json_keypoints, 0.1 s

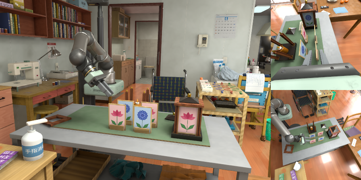R 323 -665 182, 71 0 -71, 0 -100 0, 26. Base. Camera 660 -1552 395, -23 95 -20, 97 24 2
{"arm": {"points": [237.6, -664.8, 266.6, 322.6, -642.1, 181.8, 322.6, -687.7, 181.9]}, "base": [0.0, 0.0, 0.000]}

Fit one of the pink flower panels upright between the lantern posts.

{"arm": {"points": [253.5, -665.4, 248.7, 338.4, -642.8, 163.8, 338.3, -688.3, 163.8]}, "base": [0.2, 0.0, 0.000]}
